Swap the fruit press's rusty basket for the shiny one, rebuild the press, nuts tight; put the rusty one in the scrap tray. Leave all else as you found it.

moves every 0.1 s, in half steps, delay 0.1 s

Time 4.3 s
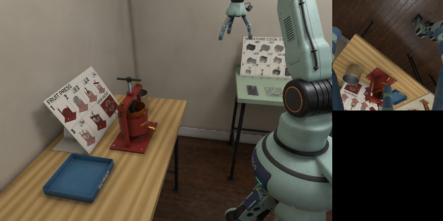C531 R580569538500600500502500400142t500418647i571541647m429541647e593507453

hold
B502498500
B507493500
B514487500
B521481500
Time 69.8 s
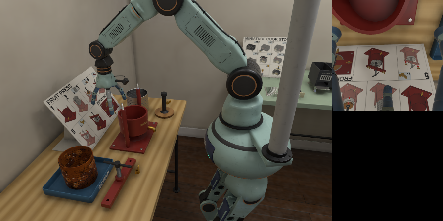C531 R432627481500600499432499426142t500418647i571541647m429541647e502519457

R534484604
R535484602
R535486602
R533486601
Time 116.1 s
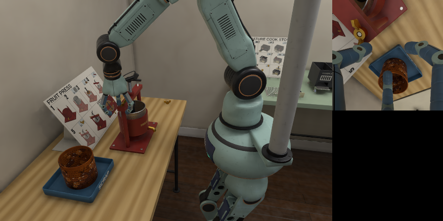C531 R448614444498598517512518402057t500466646i533519647m468519646e520504437

R491500536t500498500
R506500538t500497500
R520500530t500495501
R529500518t500494501
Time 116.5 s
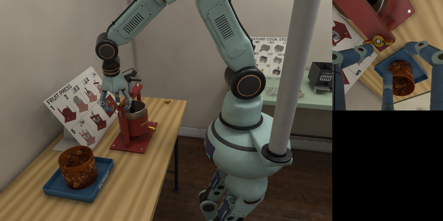C531 R448614451498598517513517402057t500466646i533519647m468519646e521503440

R523500508t500494501
Rt500495501
hold
hold
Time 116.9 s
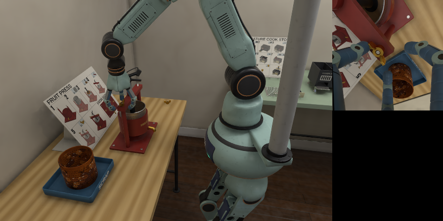C531 R451614452497598517513518402061t500460647i533519647m468519646e523502440

R499500511489500499500t500512500i490494500m510494500
R497502521480500498500
R496504528479500497500t500513499i489494500m510494500
R496502523479500497500t500505499i498499499m502499499
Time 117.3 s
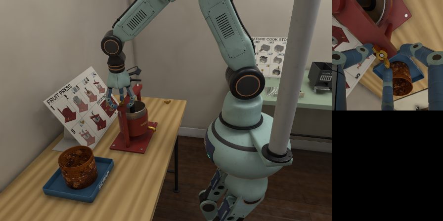C531 R451615455499600508513508401042t500470647i525514647m475514647e522503442

R498500512487500499500t500507498i493496497m506496498
R500500504496500500500t500511496i487492494m513492494
Rt500503501i497498501m502499501
Rt500506501i496498502m504498502
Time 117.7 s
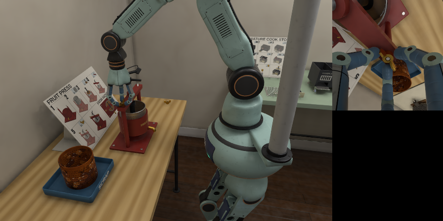C531 R450615457500600500513500401019t500480645i514508643m485508643e521503446

Rt500501500i501500501m500500501
Rt500509496i490494495m511494495
Rt500515493i482490490m518490490
R501500498500506500500t500510496i488493494m512493494
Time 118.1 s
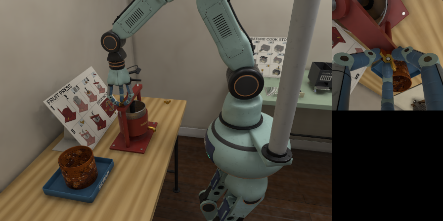C531 R450615457500600500513500401015t500484645i514507644m487507644e521503446

R502500501500538500500i488494494
R502502501500570500500t500507497
R502502501500584500500t500509496i486493492m513495493
R502502501498588499500t500510495i484492491m515493492
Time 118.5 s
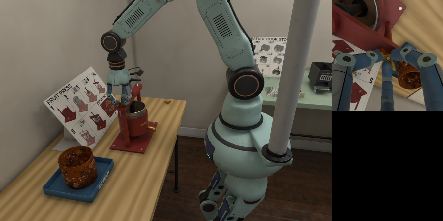C531 R450615457499600500478500403012t500486644i513507644m488506644e521503446

R500502500498588499500i483492490m515493491
R500502500501588498500t500510495
R501502498501588498500i484493491m513494492
R501502498500588500500t500506497i488496494m506498498
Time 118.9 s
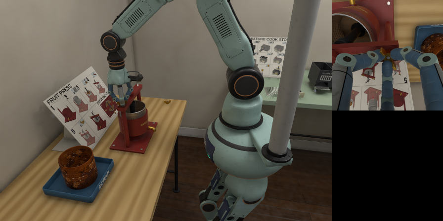C531 R450615457500600500422500438010t500486644i513506644m490505642e521503446

R501502498500586500500t500502499i493499498m500501501
R501504498498582499500t500501500i494500499m496502503
R500504496498552499500t500501500i495499499m498500502
hold
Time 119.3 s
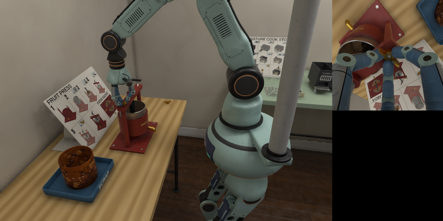C531 R451615458500600500400500496015t500485645i518506646m489507644e521503446

Rt500502499i491499497m502498499
Ri489499496m503498498
R499502493500494500500t500503499i489498496
R499502493502458501500t500500499i492499497m499500499
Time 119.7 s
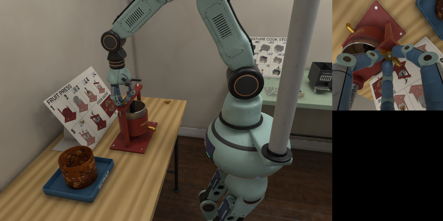C531 R451615458500600500400500496013t500485645i518506646m491505644e521504446

R499500493502424501500t500495501i498503500m494504502
R500478496500444500500t500492502i503505501m491506503
R502452501500478500500t500492502i505504501m491506503
R507436513t500495501
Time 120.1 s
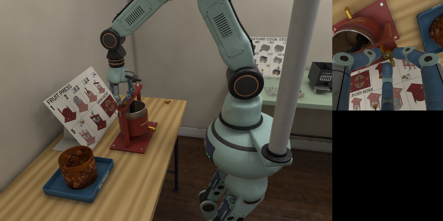C531 R450611457500600500409500459023t500480646i517509646m484509645e522503446

R512432527t500498500m497502501
R519430547500498500500
R527434563
R530450569501498498500
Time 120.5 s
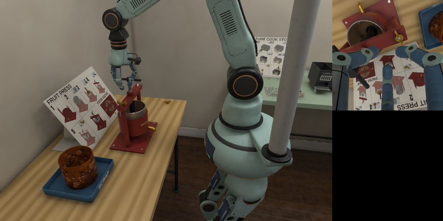C531 R454596465499600500409499458031t500477647i520511646m480512647e530499446

R530466574501496498500
R534486583
R539500590501498498500
R537518585501498498500
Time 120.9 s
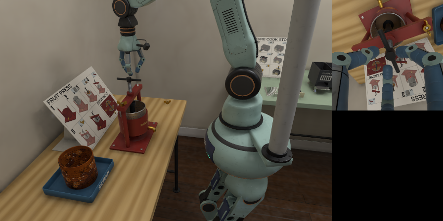C531 R463590485500600500410499456031t500477646i520511646m480512647e536497451

R534534579
R532552573502496501500
R531566572
R531572572501498498500
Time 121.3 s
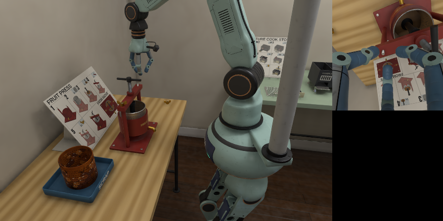C531 R470601502499600499411499454031t500477646i520511646m480512647e533499458

R531572575501498498500
R531572575503498499500
R532572573502498501500
R532572570502496501500
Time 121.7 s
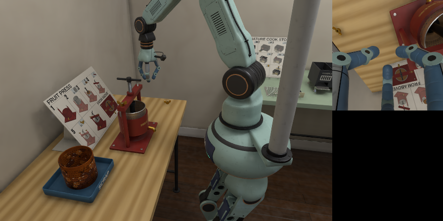C531 R476615516500600499412500452031t500477646i520511646m480512647e529503466

R532572573
R531570572503498499500
R532572573503498499500
R531572572502496501500
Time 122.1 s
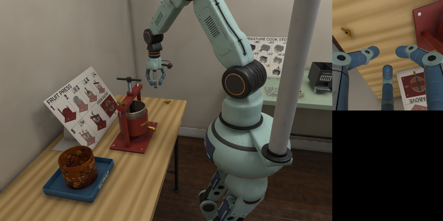C531 R484633534500600499413500450031t500477646i520511646m480512647e524514483

R531572572
R532572573502498501500
R531570572503498499500
R529570571503498499500
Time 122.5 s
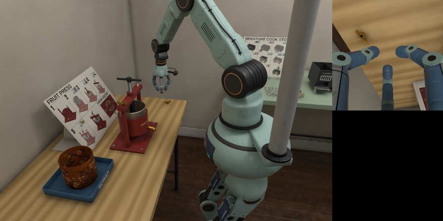C531 R491648550500600499414499448031t500477646i520511646m480512647e523526498

R529566567502498501500
R522550551502498501500
R514534536
R508518518
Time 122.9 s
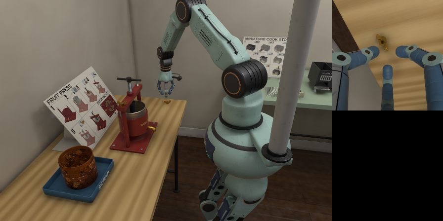C531 R496660562500600499415499447031t500477646i520511646m480512647e524536508

hold
hold
hold
R501518498500494500500
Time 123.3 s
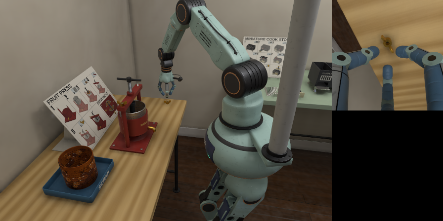C531 R496660563500600500415500447031t500477646i520511646m480512647e524537508

R504538497500490500500
R504546497
R501546498500496500500
R501540498
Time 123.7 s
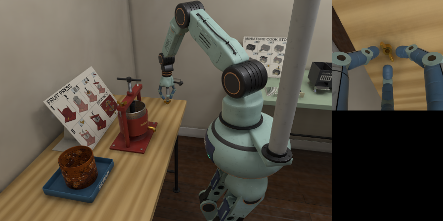C531 R497670562500600500418500443031t500477646i520511646m480512647e522543511

R500528500
R500514500
hold
hold
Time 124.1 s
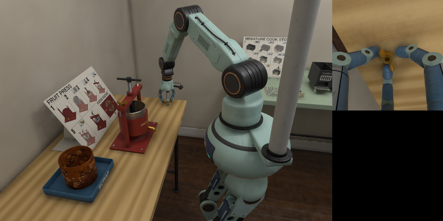C531 R497673563500600500418500442031t500477646i520511646m480512647e522545512

Rt500505500i496498500m504498500
hold
Rt500505500m505497500
Rt500505500i496498500m504497500
Ri496498500m504497500
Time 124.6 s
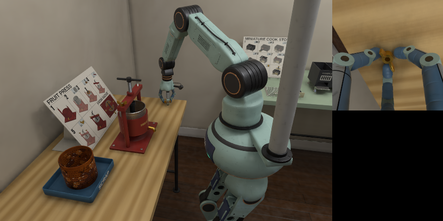C531 R497673562499600500418500442022t500482646i517509646m483510647e522545512

Rt500501500i499500500m501499500
Rt500503499i495497498m505497498
Rt500507497i492495496m509495496
R500498500500502500500t500508496i489494494m511494494
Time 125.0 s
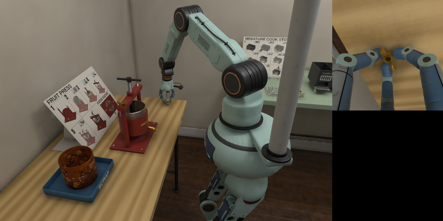C531 R497673562499600500418500442017t500484646i515509646m486508647e522545512

R497478496500508500500m509496495
R492454489500514500500
R483436472500522500500
R473428458498530499500i491494495
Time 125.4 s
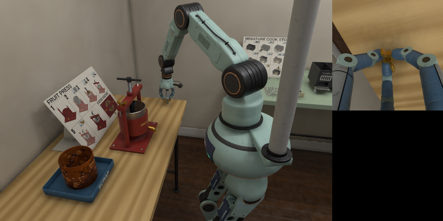C531 R496667560500600500414500449013t500486645i514508646m487506645e522538508

R468426450498534499500
R466426446498534499500
R465426444500534500500
R464426441500536500500
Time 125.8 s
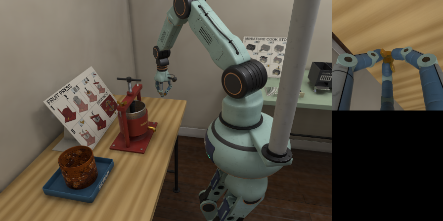C531 R490652551500600500405500470013t500486645i514507646m487506645e521528499

R463424443498536499500
R463424443497536501500
R465426444497534501500
R464426446498534499500
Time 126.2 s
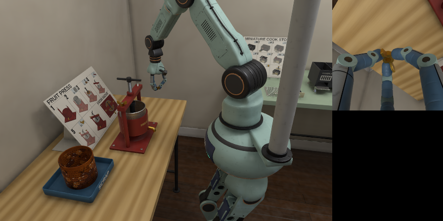C531 R482636538500600501400500497013t500486645i514507646m487506645e522517486

R465426444498534499500
R463426443499536502500m509498496
R462430440499536502500
R462436437498534499500
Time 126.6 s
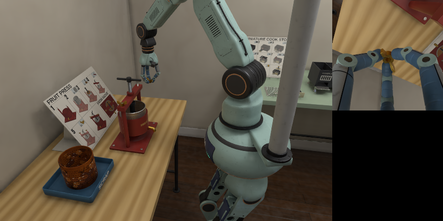C531 R473617524499600501404499527013t500486645i514507646m488507645e525507471

R458450435498532499500
R458466435498530499500
R466482446497524501500
R474492460499516502500
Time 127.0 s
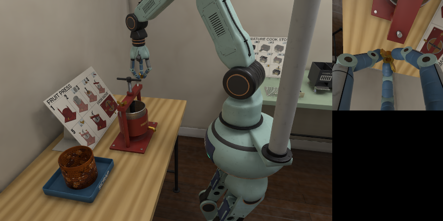C531 R465608511500600501412500547013t500486645i514507646m488507645e526505465

R487498479500508500500
R497500494
hold
hold
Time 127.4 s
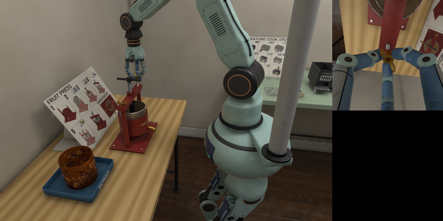C531 R462607505500600500416500554013t500486645i514507646m488507645e525504463

R500518500
R501532498
R501526498
R503514499
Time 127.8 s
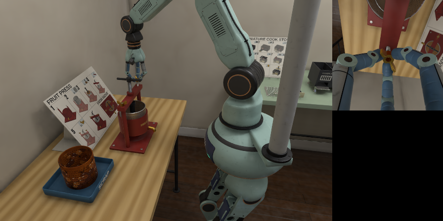C531 R462611505500600500416500554013t500486645i514507646m488507645e524505463

R502510501
R500510500
hold
Ri489494494m508496496
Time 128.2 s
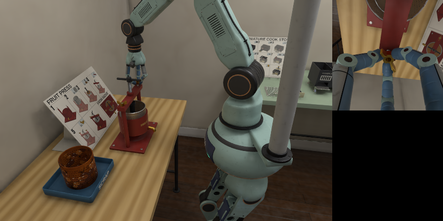C531 R462614505500600500416500554013t500486645i514507646m488507645e523506464

hold
hold
R500502500t501513493i480489488m517491490
R500504500t501514492m518491489
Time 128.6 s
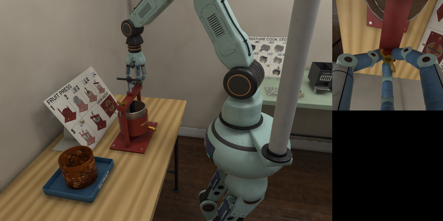C531 R462614505500600500416500554013t500486645i514507646m488507645e523506464

R500504500t500505498i493496497m506497497
Rt500498500i502501500m499501500
Rt500496501i503502500m497503500
Rt500494500i505502500m496503500
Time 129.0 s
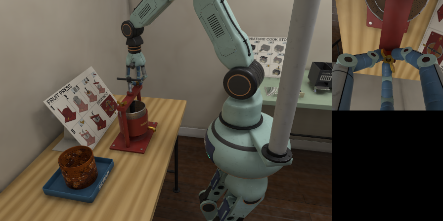C531 R462614505500600500416500554015t500485645i515508646m486507646e523506464

Rt500482501i516509500m484510500
Rt500480501i517510501m482512501
Rt500484501m486509501
Ri506504500
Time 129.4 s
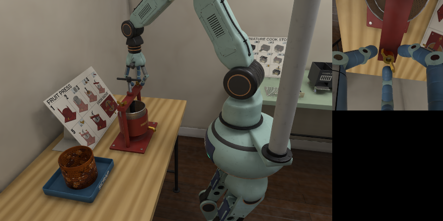C531 R462614505500600500416500554044t500470646i527515646m474514646e523506464

hold
R499500502498500499500
R492498510493500492500
R485496515490500485500
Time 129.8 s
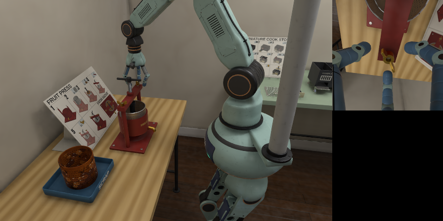C531 R462614505500600500416500554059t500462647i533519646m468519647e522506464

R481498517487500482500
R482498515489500482500
R483498497492500489500
R480500478
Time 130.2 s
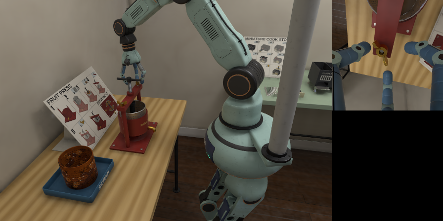C531 R459613509513599492417515553059t500462647i533519646m468519647e515513470

R473500478
R465500489
R465502506
R469502519
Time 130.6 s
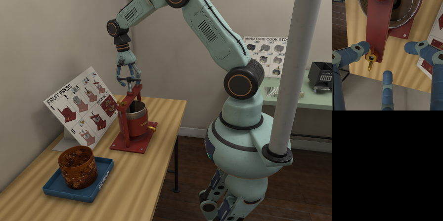C531 R453613505515598490417518553060t500461647i533519646m468519647e511516470

R479502529t500503499
R491502536
R506500538t500504499
R521502532t500504499
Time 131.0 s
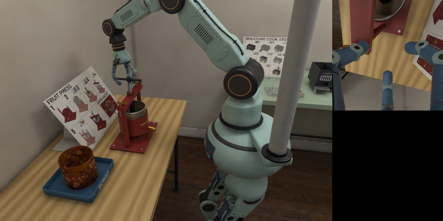C531 R448613511515598490417518553061t500460647i533519646m468519647e507521474

R531500522
R538500510t500501500
R538500494t500499501
R531500478t500497501
